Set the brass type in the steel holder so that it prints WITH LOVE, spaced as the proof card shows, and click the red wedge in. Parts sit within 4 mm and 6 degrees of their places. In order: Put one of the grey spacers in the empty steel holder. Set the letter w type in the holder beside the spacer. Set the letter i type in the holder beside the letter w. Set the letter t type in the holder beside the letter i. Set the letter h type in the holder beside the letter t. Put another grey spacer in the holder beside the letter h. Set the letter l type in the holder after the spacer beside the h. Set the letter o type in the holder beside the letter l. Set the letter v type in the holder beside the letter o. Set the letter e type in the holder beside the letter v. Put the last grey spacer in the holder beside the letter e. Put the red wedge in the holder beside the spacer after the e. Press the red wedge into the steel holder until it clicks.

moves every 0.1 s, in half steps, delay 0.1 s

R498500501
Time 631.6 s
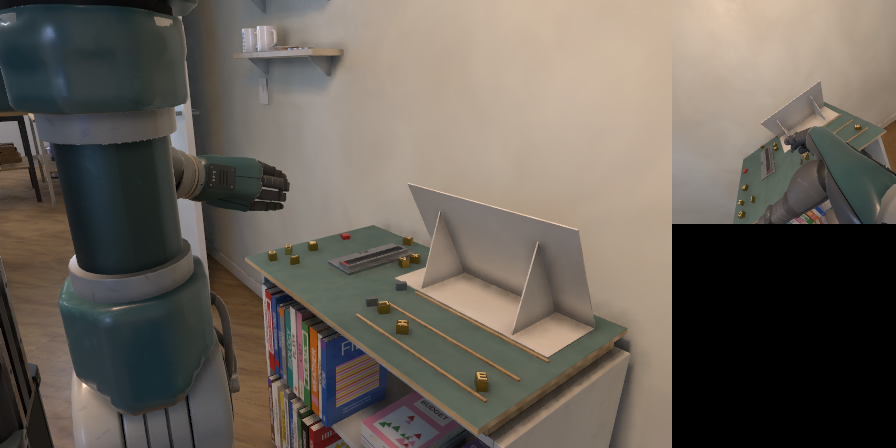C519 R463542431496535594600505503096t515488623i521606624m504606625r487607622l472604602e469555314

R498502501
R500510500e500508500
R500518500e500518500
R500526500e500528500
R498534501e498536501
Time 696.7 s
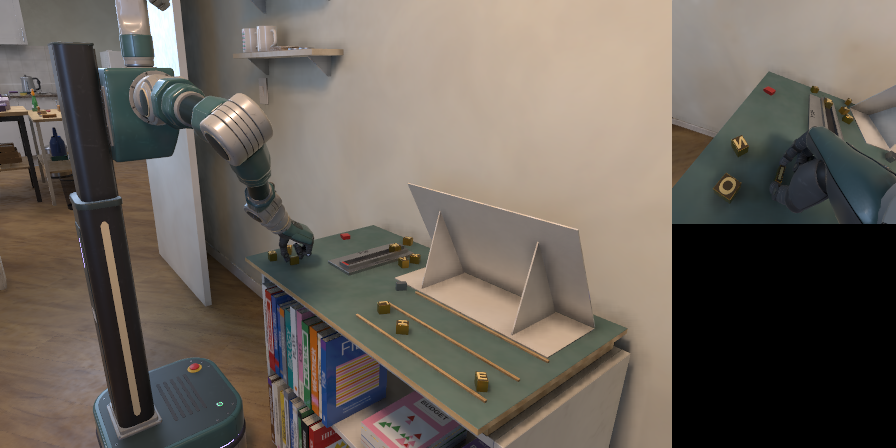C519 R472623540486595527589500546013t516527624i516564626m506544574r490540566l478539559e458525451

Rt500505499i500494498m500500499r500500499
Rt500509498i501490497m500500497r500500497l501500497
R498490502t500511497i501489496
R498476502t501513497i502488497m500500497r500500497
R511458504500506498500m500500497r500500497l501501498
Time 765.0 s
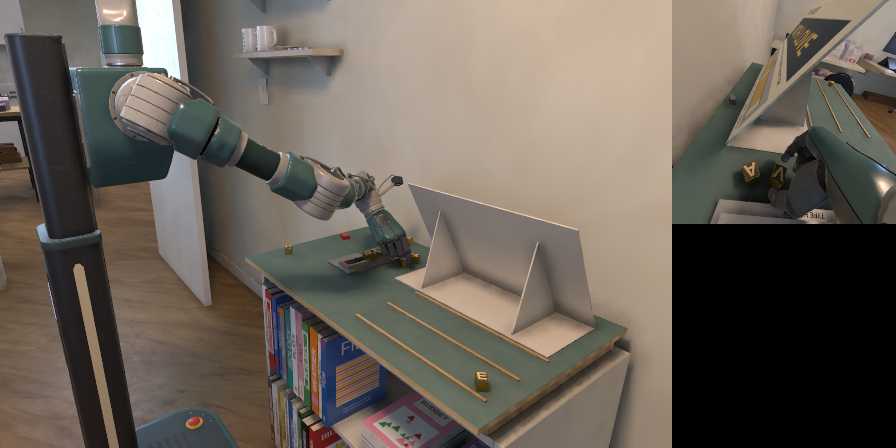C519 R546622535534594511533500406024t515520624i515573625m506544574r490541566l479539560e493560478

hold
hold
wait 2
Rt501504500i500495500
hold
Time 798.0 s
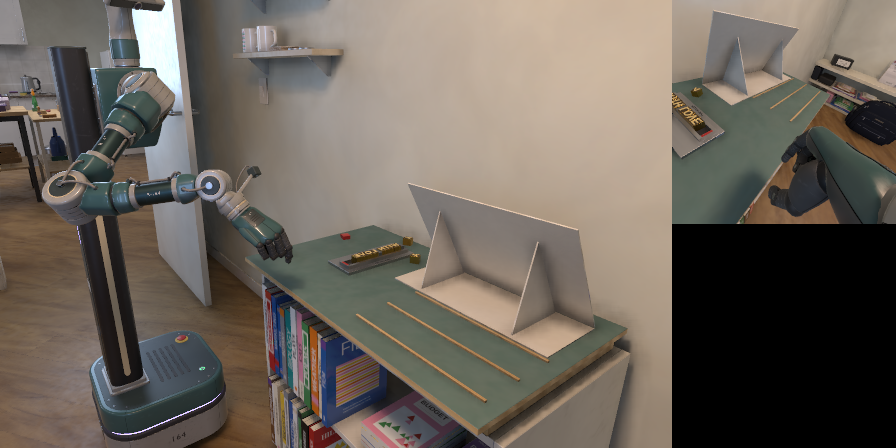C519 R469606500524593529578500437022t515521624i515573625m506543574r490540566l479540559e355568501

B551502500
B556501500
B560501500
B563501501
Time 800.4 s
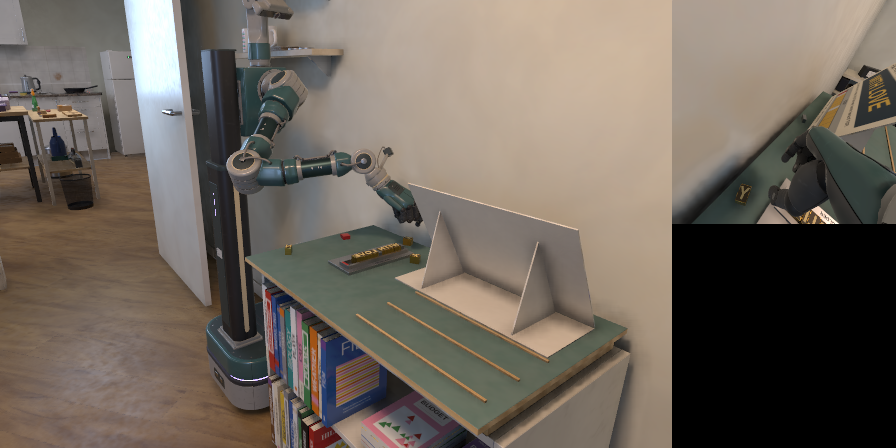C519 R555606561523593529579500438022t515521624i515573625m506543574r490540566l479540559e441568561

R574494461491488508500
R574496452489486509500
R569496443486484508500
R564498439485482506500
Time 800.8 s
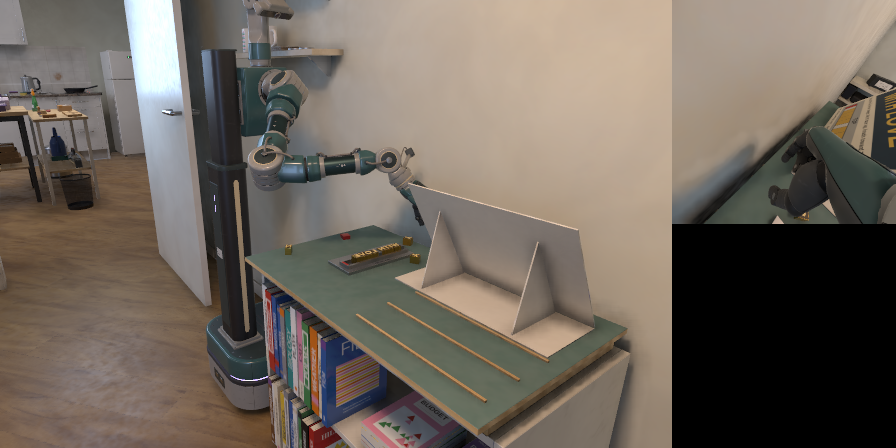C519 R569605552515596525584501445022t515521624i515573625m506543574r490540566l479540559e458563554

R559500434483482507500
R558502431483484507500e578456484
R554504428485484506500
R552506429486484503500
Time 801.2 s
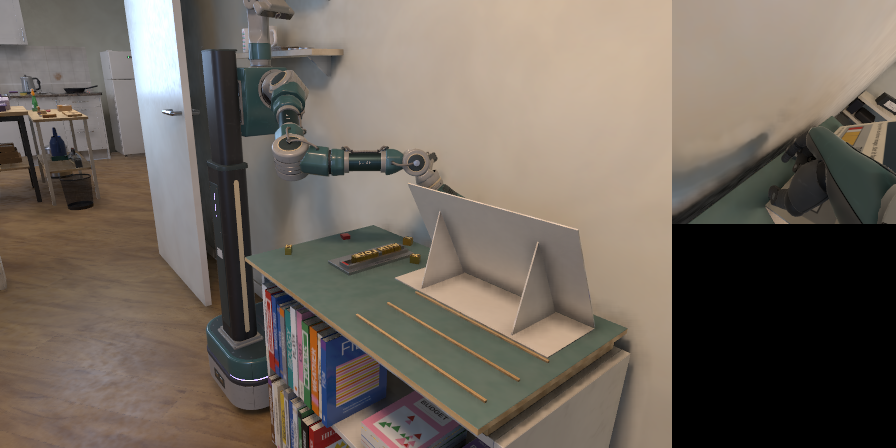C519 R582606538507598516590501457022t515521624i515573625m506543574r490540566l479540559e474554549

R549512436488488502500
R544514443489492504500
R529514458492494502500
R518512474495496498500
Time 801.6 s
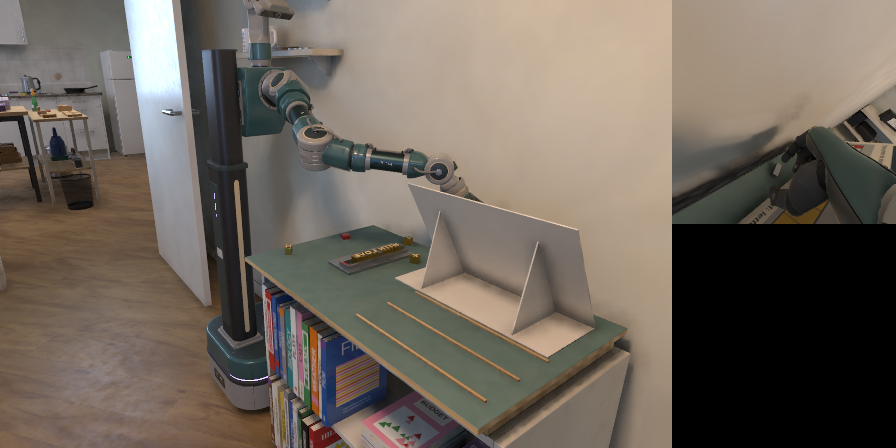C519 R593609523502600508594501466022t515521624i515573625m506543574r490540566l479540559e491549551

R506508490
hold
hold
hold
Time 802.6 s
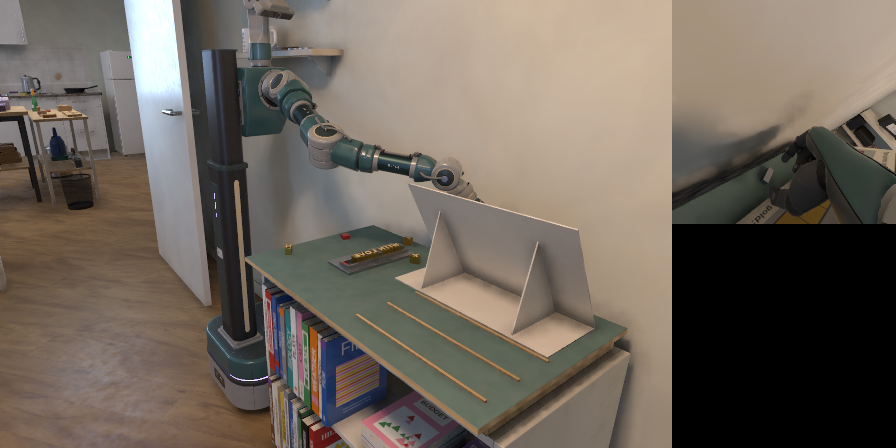C519 R595610519503600506595499468022t515521624i515573625m506543574r490540566l479540559e495548552

hold
R499502503
R501508502
R503518501498502501500
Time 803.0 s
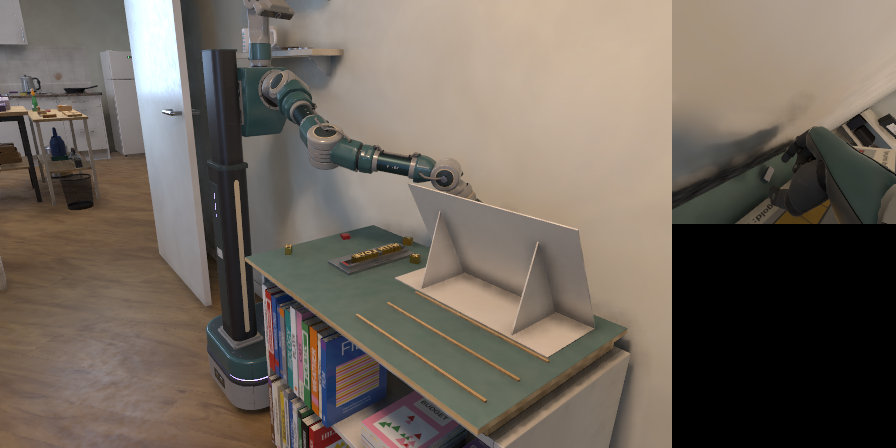C519 R595611519502600506595500468022t515521624i515573625m506543574r490540566l479540559e495549552

R504524500
R504530500498502501500
R504532500
R502530503498502501500
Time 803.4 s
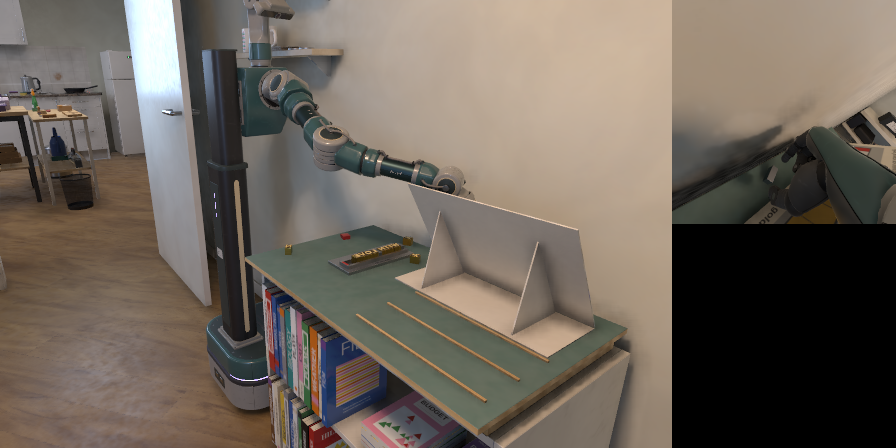C519 R597617518502600505594500467022t515521624i515573625m506543574r490540566l479540559e498550554

R500526504
R498520505
R497512504
R497504504
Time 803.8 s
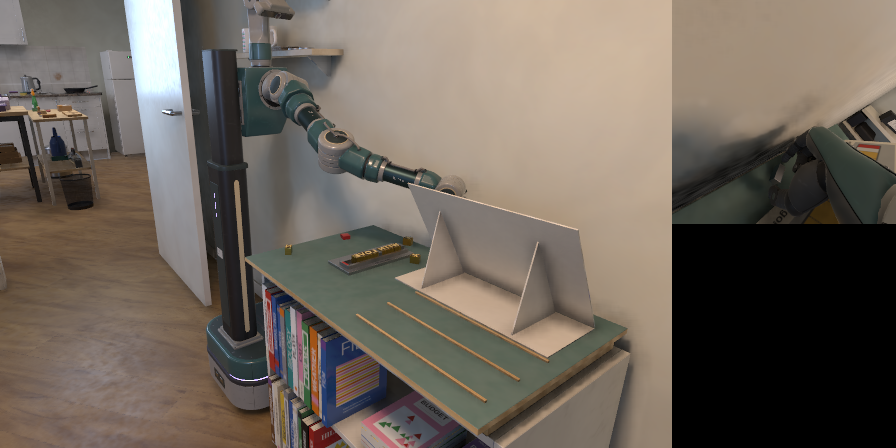C519 R598623519501600504594500466022t515521624i515573625m506543574r490540566l479540559e501552557

hold
hold
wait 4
R494496501
hold
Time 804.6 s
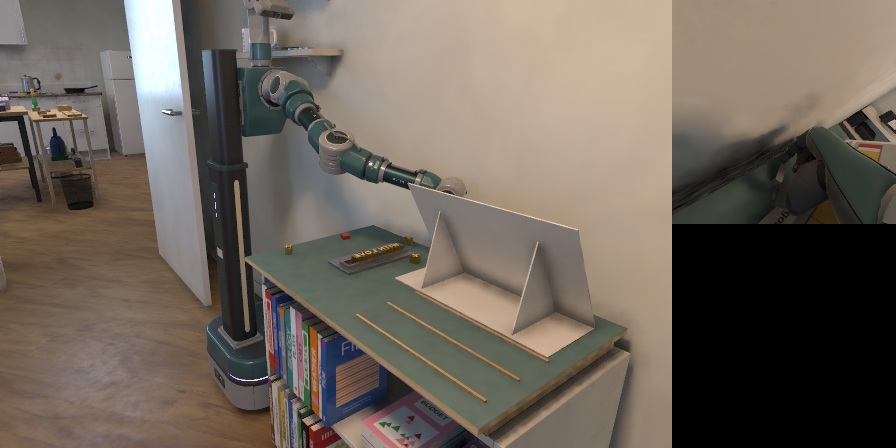C519 R598623519501600504594500466022t515521624i515573625m506543574r490540566l479540559e502553558

hold
hold
Rt500505500i500496500
hold
hold
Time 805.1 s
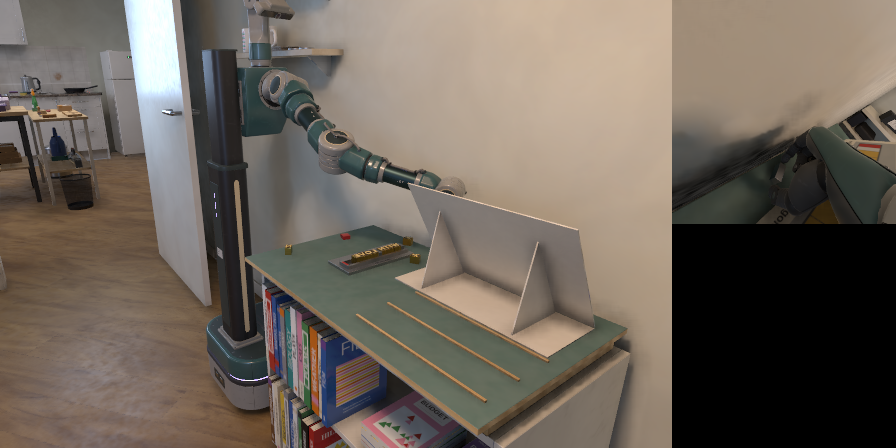C519 R598623519501600504594500466019t515524624i515572625m506543574r490540566l479540559e501553557

Rt500504500i500496500
Rt500504500
Rt500504500i500496500
Rt500504500i500496500
Rt499500500i500499500
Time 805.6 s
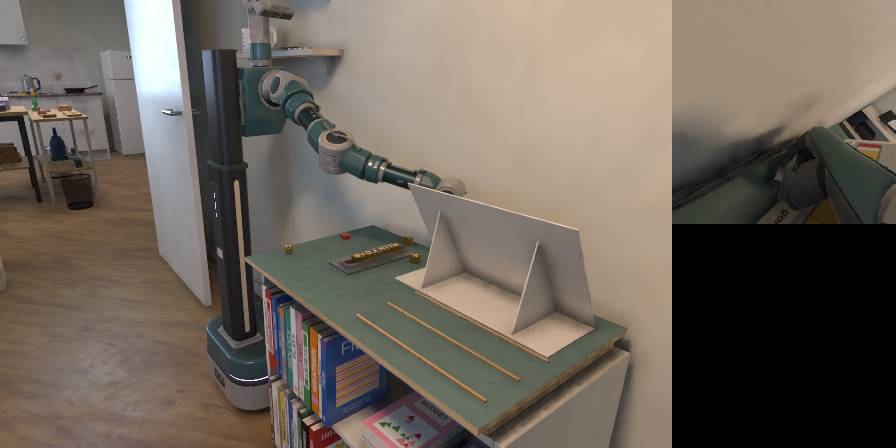C519 R598623519501600504594500466011t515529624i515568625m506543574r490540566l479540559e501553557

Rt500504499i501496499m500500499r500500499
Rt501509498i502491498m500500497r500500497l500500497
Rt501511497i501490497
Rm500500497r500500497
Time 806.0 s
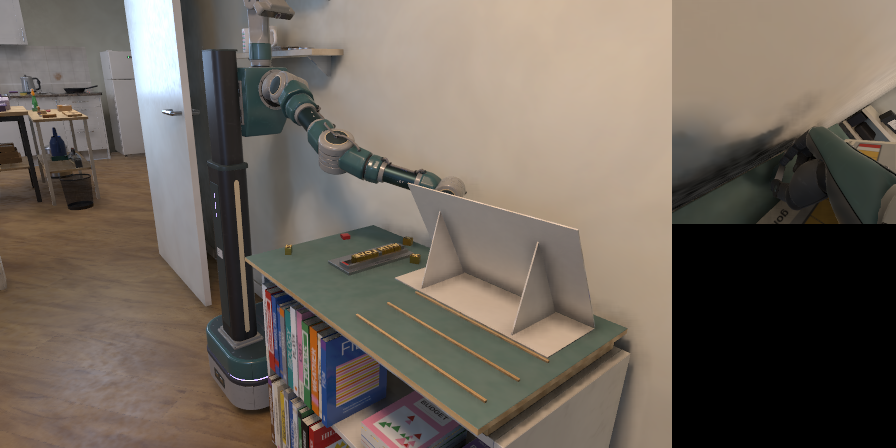C519 R598623519501600504594500466010t515530624i516566625m506543572r490540564l479540558e501553557

R495488503t501511497i501489498m500500497r500500497l501501498
R495474503m500500497l501501498
R488454507i502489497m500500497r500500497l501501498
R478432514m500500497l500500498
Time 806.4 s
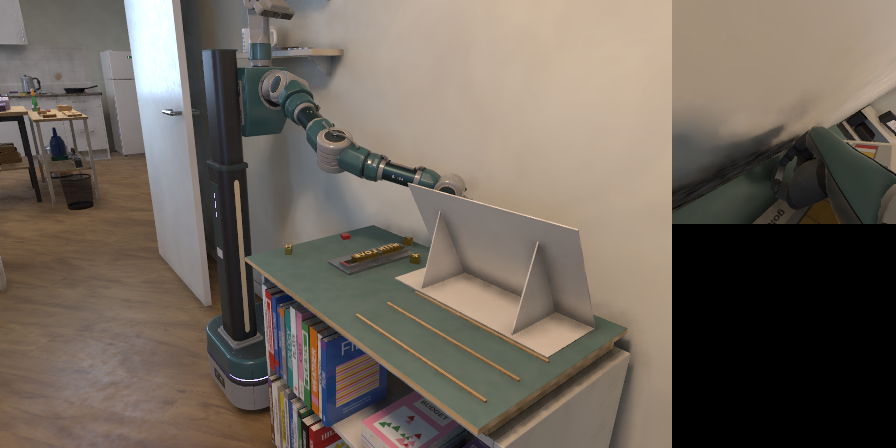C519 R597620519501600504594500466009t515530624i515566626m507543569r490540561l479540555e500552556

R464430530502502499500m500500497r500501497l500500498
R450442554506506499500e425486469
R439460571508508498500m500501497r500501498l500501498e418506480
R434476578508510498500e419538499
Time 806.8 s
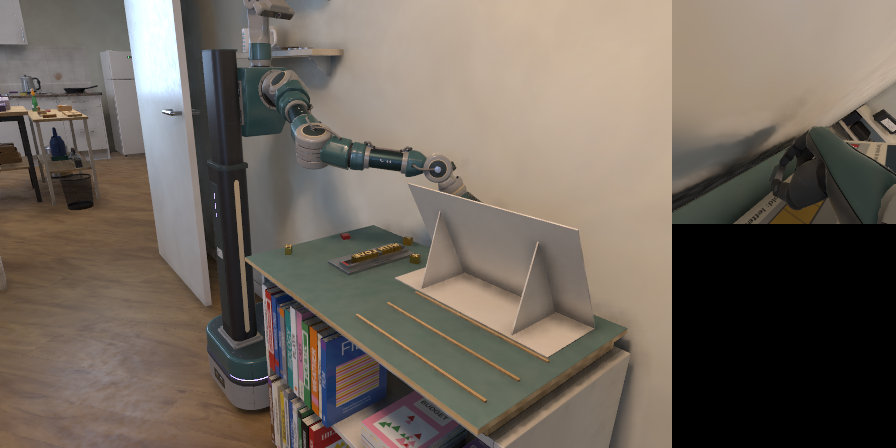C519 R589607526503600506593500463009t515530624i516566625m507543565r490541558l479541553e487548549

R431488582506512499500e425550510
R433496586506514499500m500501499r500501499e431542511
R431498582506516499500e433534512
R426500576506516499500e434532517
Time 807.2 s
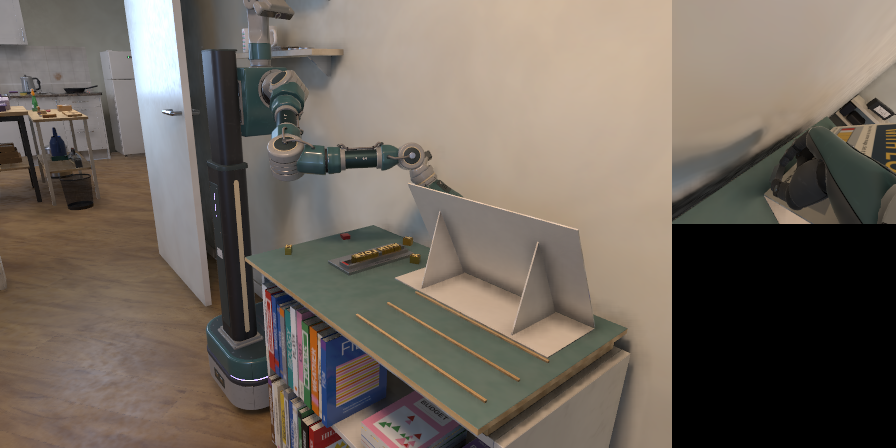C519 R575604544506599509589499454010t515530624i516566625m507545563r490542557l478542551e469556550

R418500567504518500500e428546531
R410502555504520500500e424556545
R403504536503522501500
R399506513501524502500
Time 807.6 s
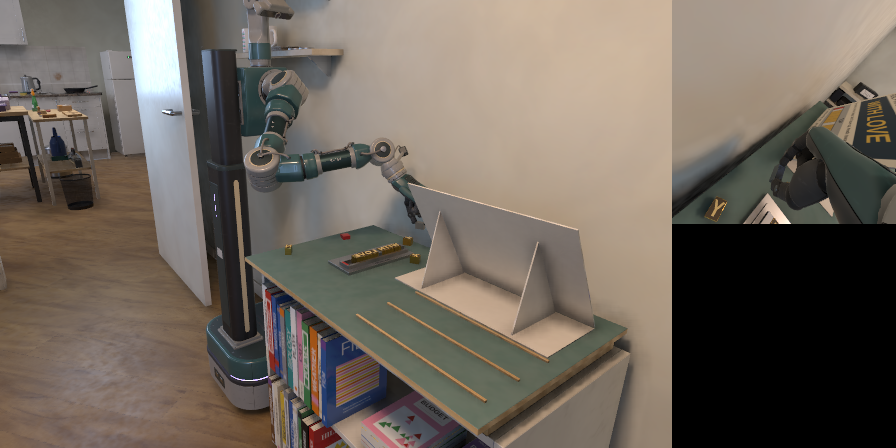C519 R557603556509599511582499442010t515530624i516566625m507545563r490542556l478542551e453565556

R400506490499524503500e416524547
R403506474498522505500e423526555
R408506460498520505500e432526559
R414508450497518506500e440518552
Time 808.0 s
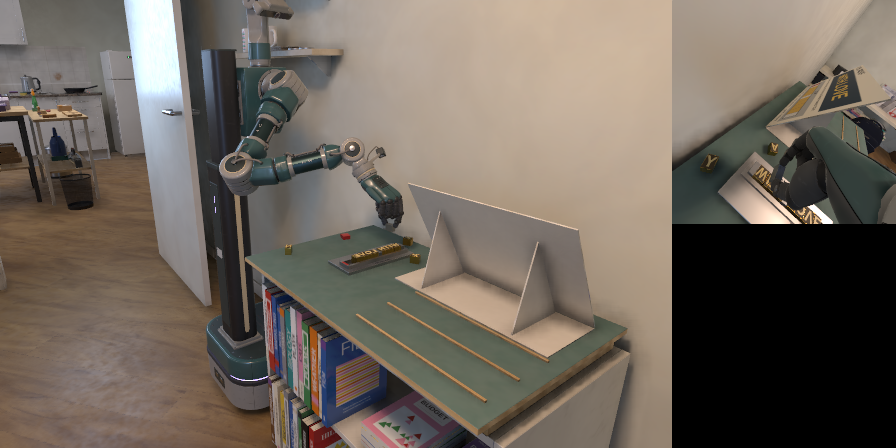C519 R536604553509599508570500429010t515530624i516566625m507545563r490542556l478542551e435570566

R418510443495516507500e445502538
R418510440495516507500e446486526
R424516442496514505500e453482522
R436528447496512505500t502511497r500501499e461486520
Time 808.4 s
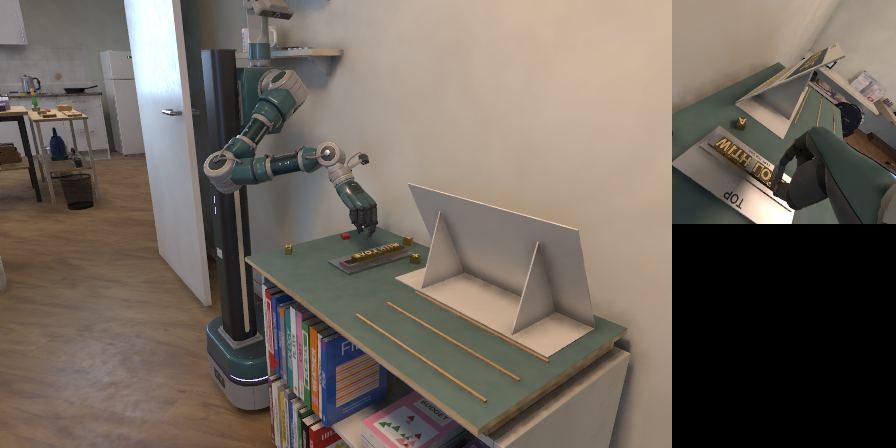C519 R518606540505600504561500421010t515530624i516566625m507545563r490542556l478542551e422571576

R453534462497508504500
R474532478
R488522491
hold
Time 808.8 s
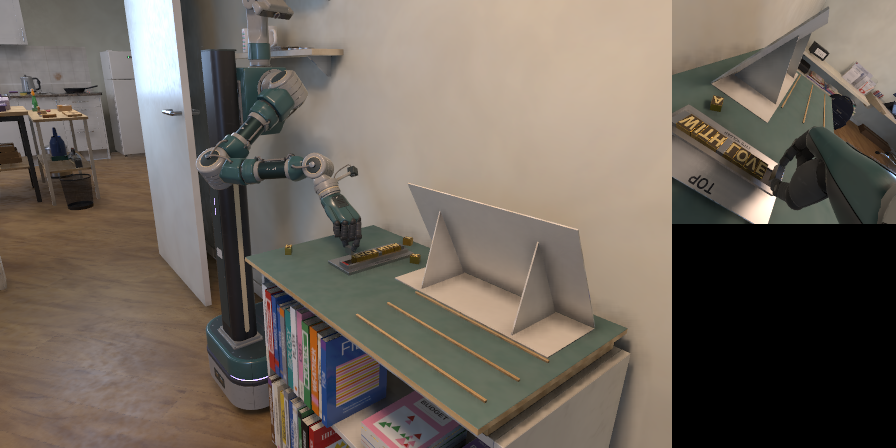C519 R509613532504600503557501418010t516530624i516566625m507545563r490543556l478542551e415569580

hold
R502500503
hold
hold
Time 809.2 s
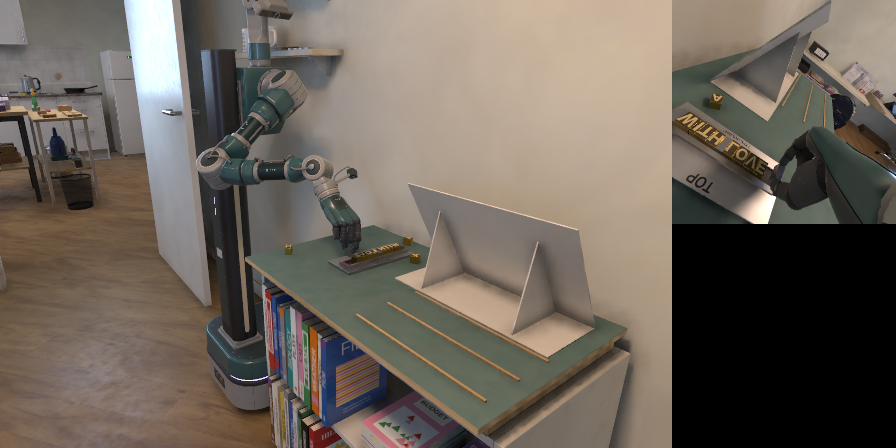C519 R509613532504600503557500418010t516530624i516566625m507545563r490543556l478542551e415569580

hold
hold
R501498502
R504500503
R505500502
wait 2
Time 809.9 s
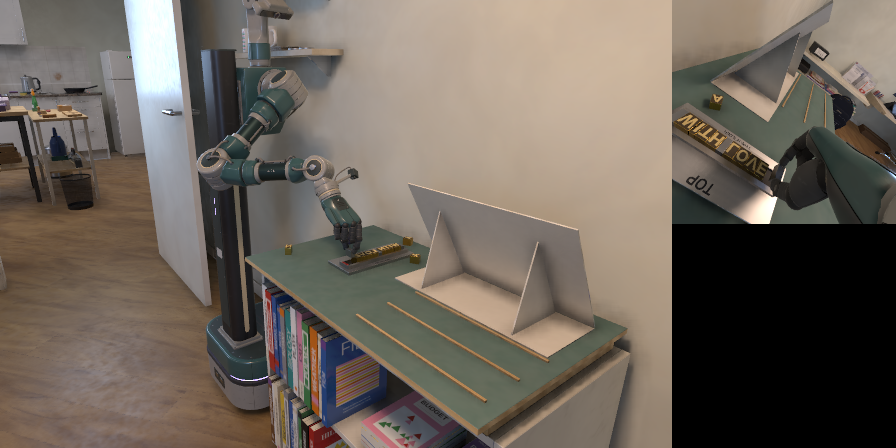C519 R510613532504600503557500418010t516530624i516566625m507545563r490543556l478542551e416570580

R499498503
hold
R503504501506502506500
R505510497516502512500
R505518497515502510500
R502524499508500507500
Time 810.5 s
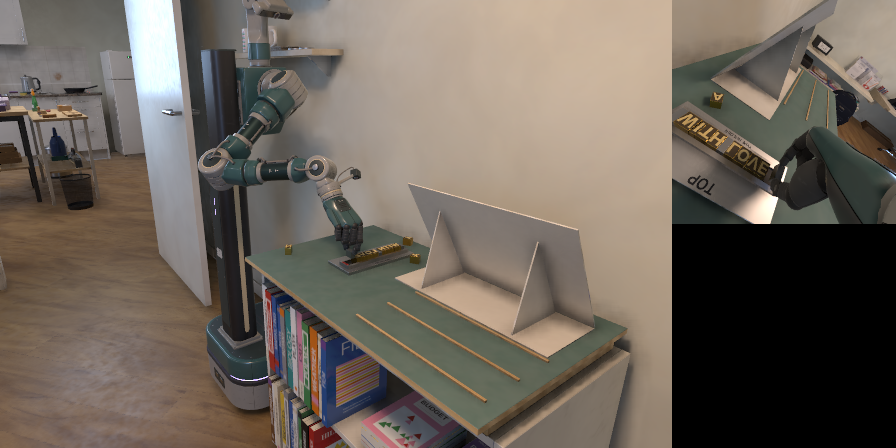C519 R510615532500600508556507418010t516530624i516566625m507545563r490543556l478542551e418569577

R501522502
R503514501
R505508502496500497500
R506504503490500494500
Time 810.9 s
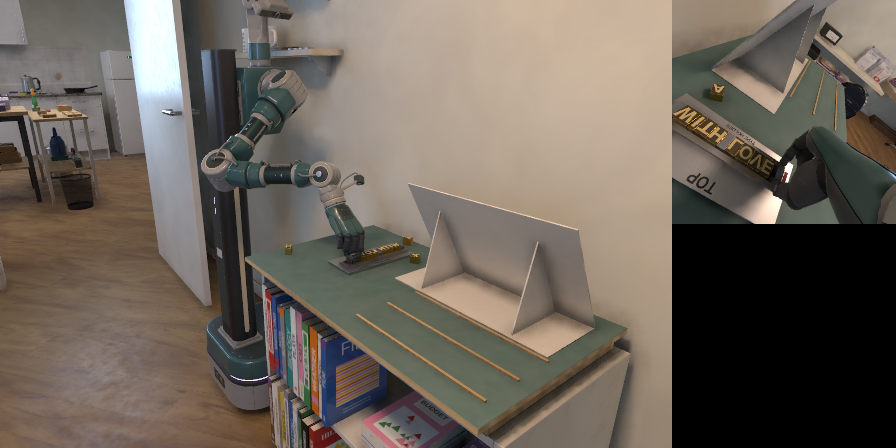C519 R510619532497599512556512418010t516530624i516565625m507545563r490543556l478542551e420570576

R503504505486500492500i501491498
R504502507488500491500
R502504508492500493500
R502506508494500497500
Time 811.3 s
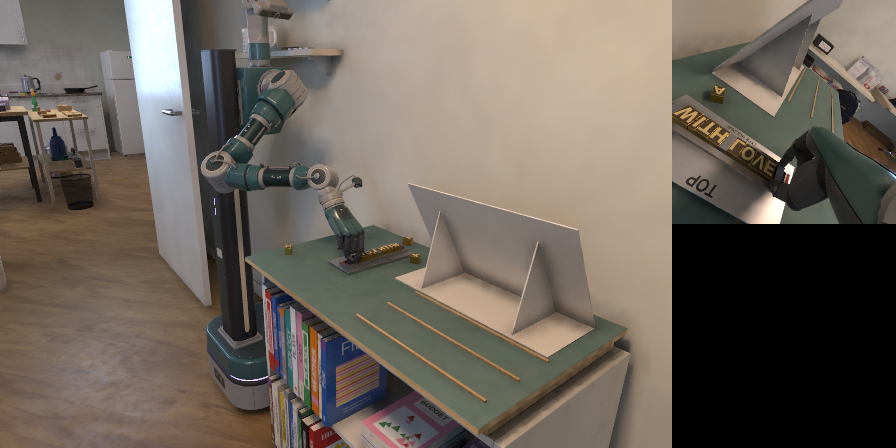C519 R511620532502600505557503418011t516529624i516564625m507545563r490543556l478542551e419572580

hold
hold
hold
hold
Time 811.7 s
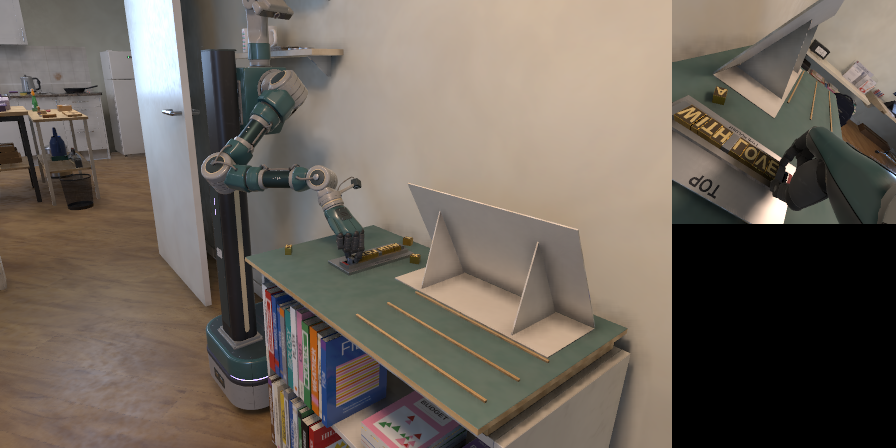C519 R511620533503600502557500418011t516529624i515564625m507545563r490543556l478542551e418573582

hold
Rt501508498i501495499
Rt500501500i500499500
R498500501t500499500i500501500
Rt500498500i500502500
Rt500498500i500502500
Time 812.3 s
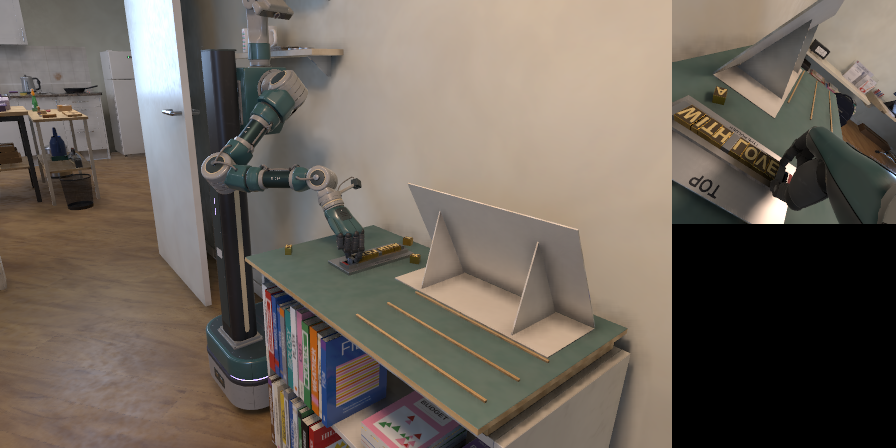C519 R511620533503600502557500418012t516529625i515565625m507545563r490543556l478542551e418573582

Rt500497500i500503500
Rt500491500i500507500m500499503r500498502l500499501
Rt500491500i500507500m500498507r500499504l501497503
Rt499494500m500498507r500497505l501498505
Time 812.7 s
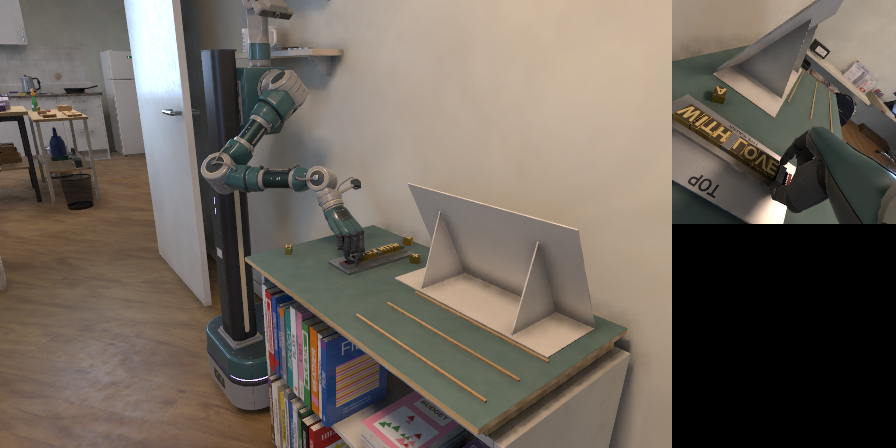C519 R511621533503600502557500418018t516524625i515570625m507545563r490542556l478541551e418573582

Ri499503500m500500506r500499506l500499503
Rm500500505l500500502
Ri500501500r500501503l500500502
Rr500500502
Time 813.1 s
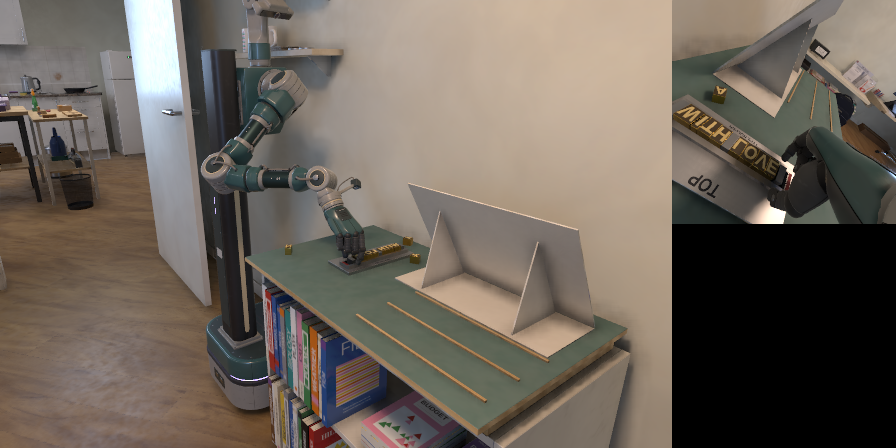C519 R511621533503600502557500418026t515518625i515575625m507543572r490540563l478539556e418573582

Rr500500502l500500502
R501498502
Rl500500502
R501492502
R499476503
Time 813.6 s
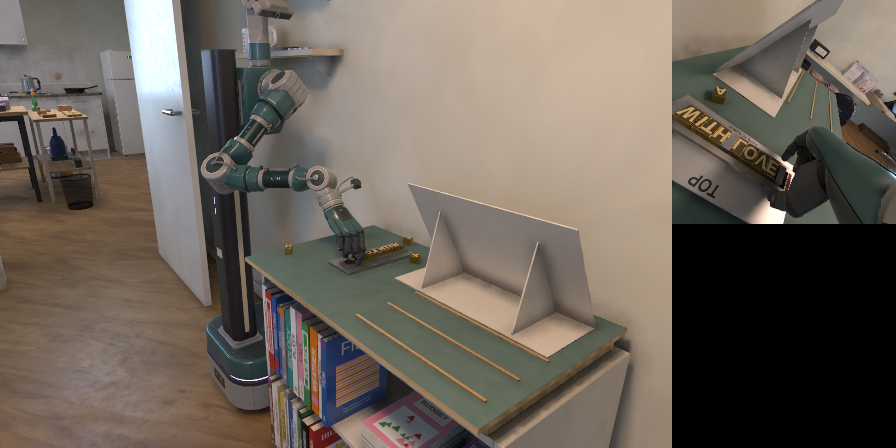C519 R511620533503600502557500418026t515518625i515575625m507543574r490541566l478539559e418573582

R500460509501496497500
R501448522505484493500
R498450538509472488500e468466495
R499464551514460485500e471488518
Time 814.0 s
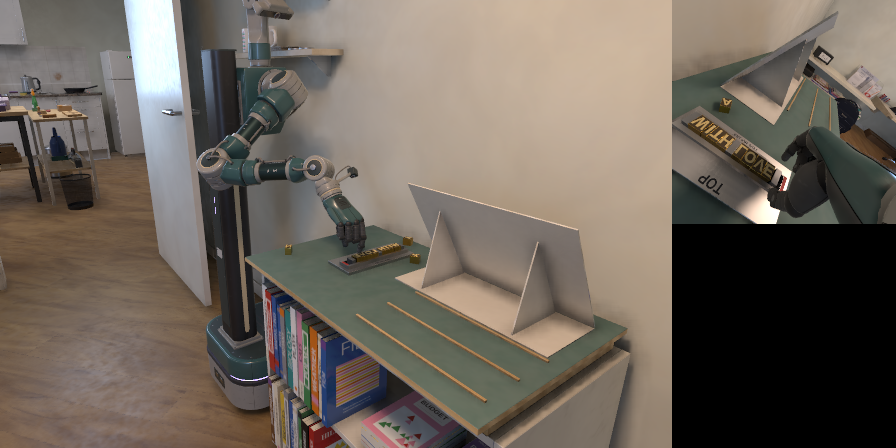C519 R511612535506600505563500422026t515518625i515575625m507543574r490541566l478539559e416570580

R501482559518452483500e481502527
R504492560522448483500e488500516
R501496555524446486500e498500501
R502498552525446488500e510502490
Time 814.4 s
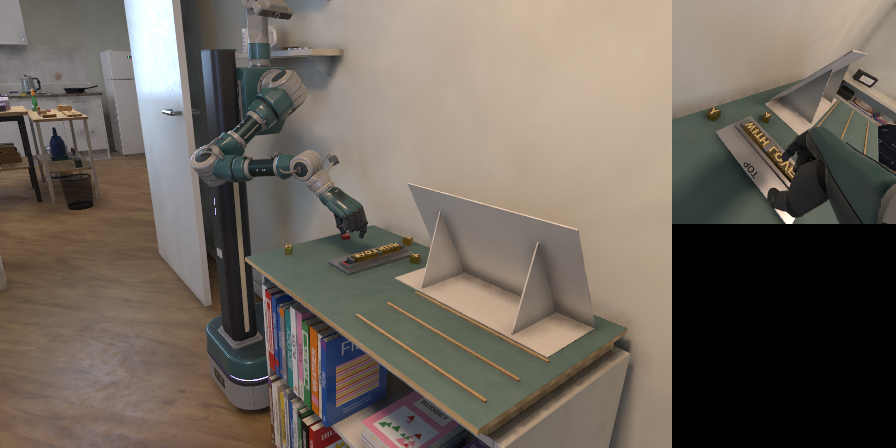C519 R512608548513597523586500449026t515518625i515575625m507543574r490541566l478539559e411568584

R504500553526446490500e519500478
R506502552527446491500
R505504554529448495500
R506504556530448499500
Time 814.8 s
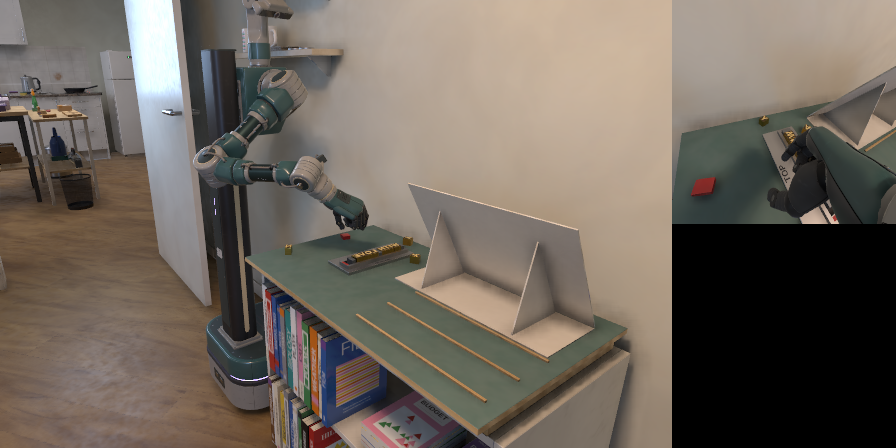C519 R513608559507589545599500486026t515518625i515575625m507543574r490541566l478539559e414568580

R506504559526450501500
R504510560524454502500
R503514554520462503500
R499518539514474504500
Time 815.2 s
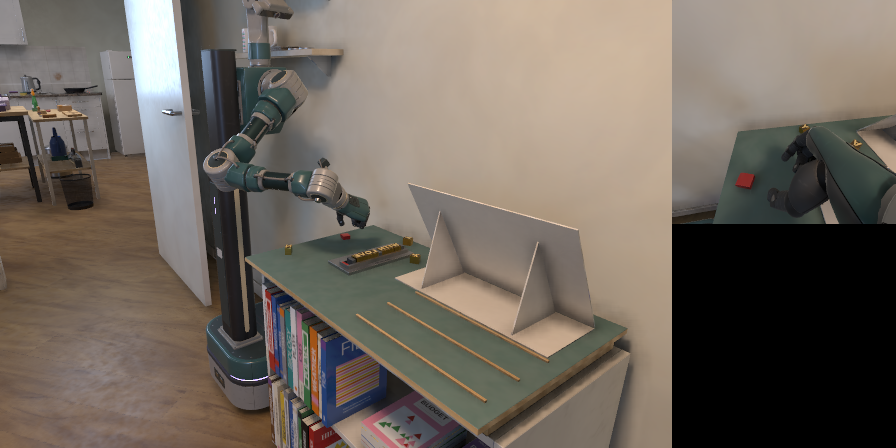C519 R513609572488579560598499521026t515518625i515575625m507543574r490541566l478539559e422569573

R498516524506484503500
hold
R500502504
hold
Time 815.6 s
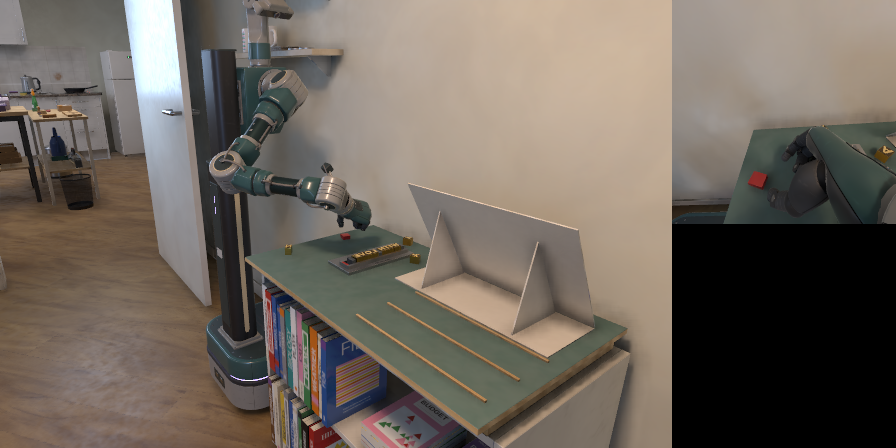C519 R512611576480576562595500531026t515518625i515575625m507543574r490541566l478539559e427570571

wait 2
R501506506
R500514512
R496526518
R495534524
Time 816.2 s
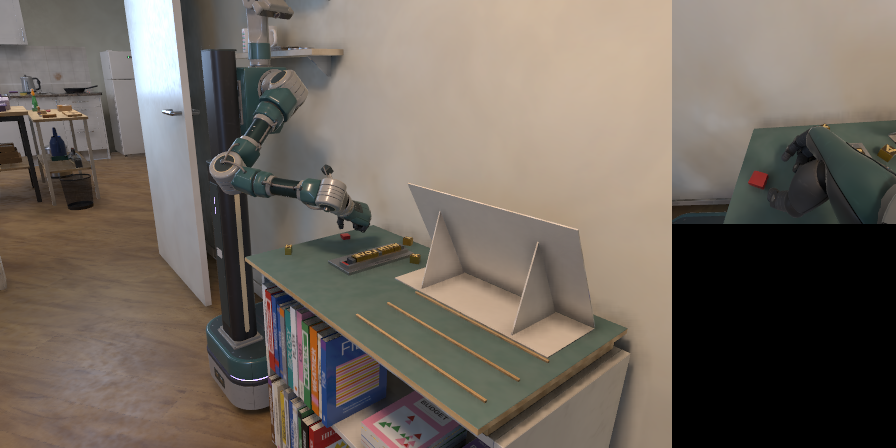C519 R512614578480576562595500531026t515518625i515575625m507543574r490541566l478539559e427571572

R493540529501500502500
R494542533
R493540532
R492536530
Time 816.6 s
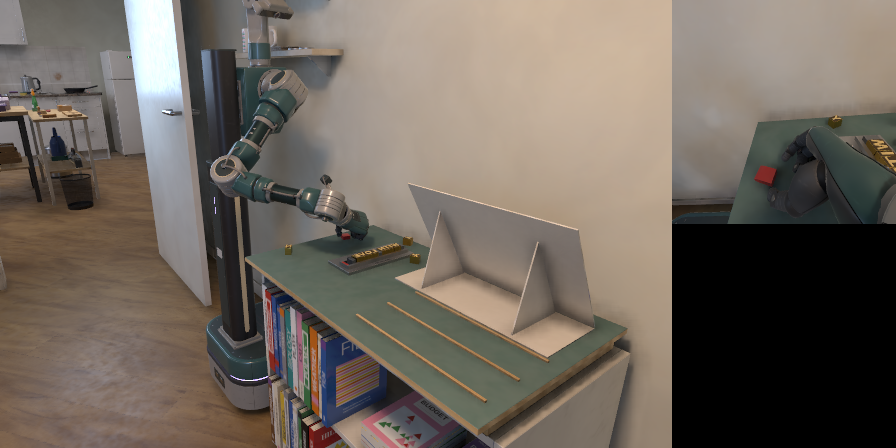C519 R511622584479575563595500531026t515518625i515575625m507543574r490541566l478539559e426574576

R495526524
R495516516
R496516509
R496514509t497500500
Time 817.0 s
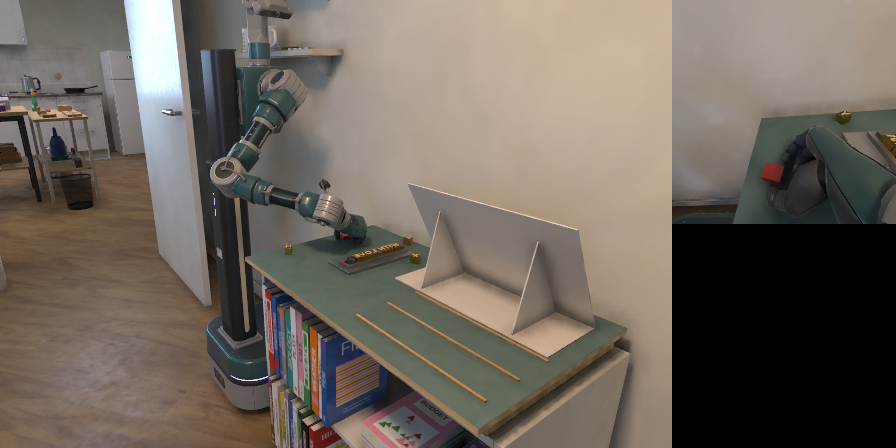C519 R510626587480575563595500531026t518518624i516575625m507543574r490541566l478539559e425576579

Rt496500500i499501501
Rt495500500i498501501
R495514507t494501500i498502501
hold
Rt494501500
Ri498503501
R495514507t493501500
R495506507t493501499
R494500506i498504500
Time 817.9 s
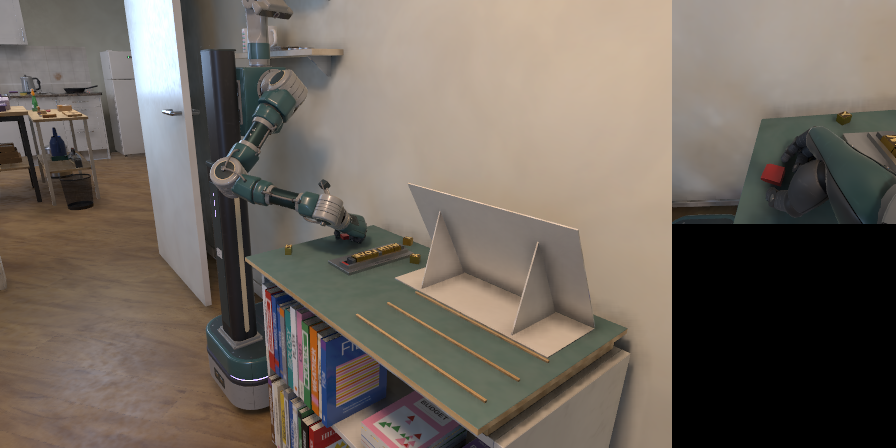C519 R510625587480575563595499531026t517518625i515574626m507543574r490541566l478539559e425576579

R497500504498498501500t494501499
R499500503t495500500
Ri500502500
hold
